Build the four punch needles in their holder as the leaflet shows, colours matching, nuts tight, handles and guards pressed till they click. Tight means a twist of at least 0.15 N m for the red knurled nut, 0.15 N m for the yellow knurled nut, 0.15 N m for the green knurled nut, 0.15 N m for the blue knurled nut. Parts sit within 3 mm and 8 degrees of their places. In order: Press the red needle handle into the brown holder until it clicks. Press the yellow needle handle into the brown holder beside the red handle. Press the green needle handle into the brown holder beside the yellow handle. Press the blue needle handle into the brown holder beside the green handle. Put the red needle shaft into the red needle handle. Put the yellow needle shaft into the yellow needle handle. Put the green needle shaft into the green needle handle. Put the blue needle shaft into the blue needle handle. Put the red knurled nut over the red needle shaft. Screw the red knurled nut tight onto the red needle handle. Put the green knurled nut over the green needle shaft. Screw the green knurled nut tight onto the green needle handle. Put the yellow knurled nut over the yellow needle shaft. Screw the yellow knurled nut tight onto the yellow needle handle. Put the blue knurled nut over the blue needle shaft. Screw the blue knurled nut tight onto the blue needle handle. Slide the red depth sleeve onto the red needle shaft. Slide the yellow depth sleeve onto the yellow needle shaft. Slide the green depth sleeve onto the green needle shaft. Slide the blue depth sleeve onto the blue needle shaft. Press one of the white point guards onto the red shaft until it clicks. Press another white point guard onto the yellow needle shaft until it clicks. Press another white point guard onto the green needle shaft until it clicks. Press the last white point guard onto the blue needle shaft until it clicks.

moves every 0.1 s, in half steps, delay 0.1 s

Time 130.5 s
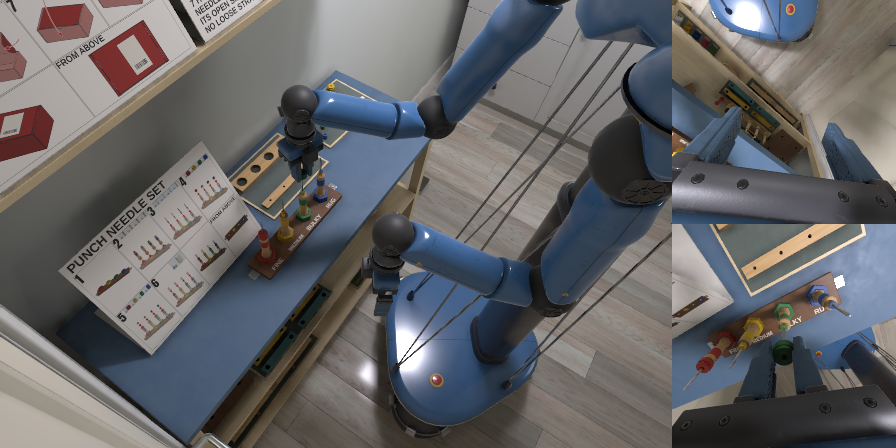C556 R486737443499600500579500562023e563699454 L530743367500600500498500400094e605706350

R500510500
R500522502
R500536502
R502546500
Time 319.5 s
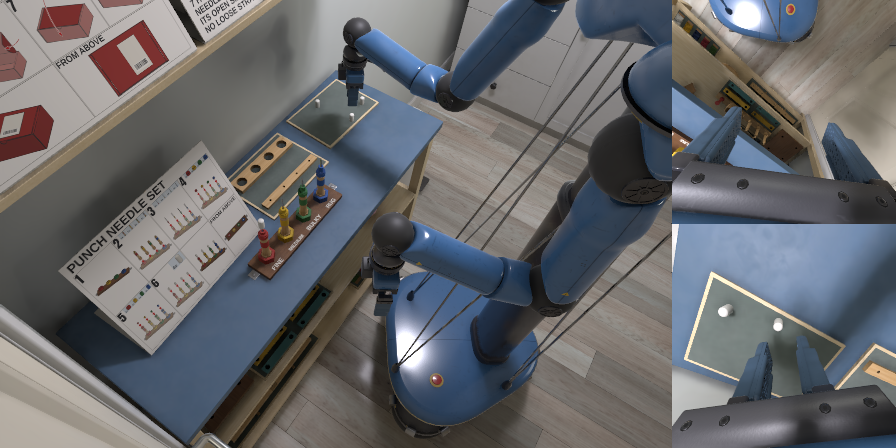C556 R522761536500600499502499400030e579702480 L530743367500600500498500400094e605706350

hold
hold
hold
hold
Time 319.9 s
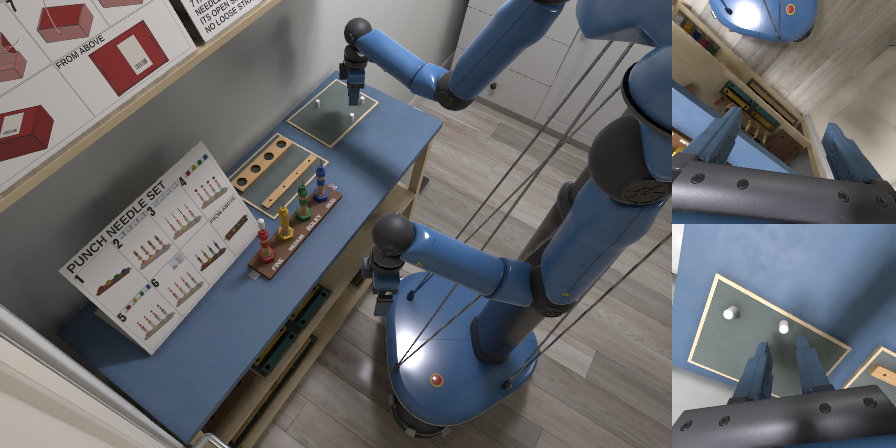C556 R522762537500600500502500400030e579702480 L530743367500600500498500400094e605706350

R500504500 L500504500
R500518500e500518500 L500518500e500518500
R500532500e500536500 L500534500e500536500
R500542500e500544500 L500542500e500544500
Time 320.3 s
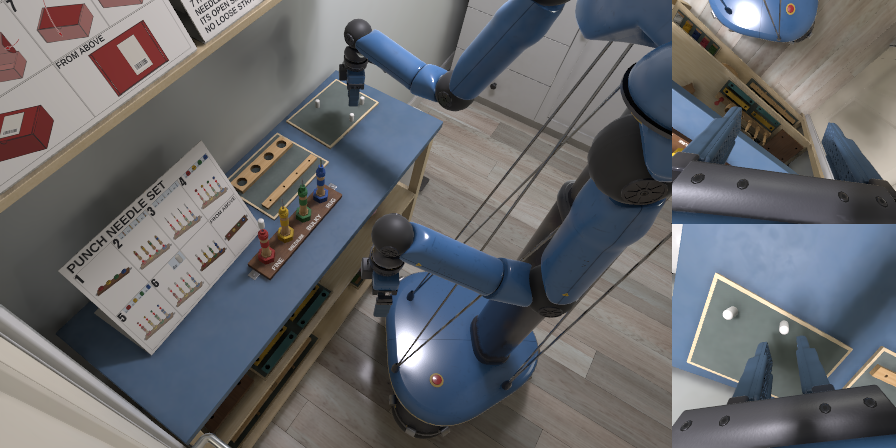C556 R522764537500600500502500400030e579703480 L530745367500600500498500400094e605707350

R500542500e500542500 L500542500e500542500
R500536500e500542500 L500536500e500540500
R500522500e500528500 L500522500e498528500
hold
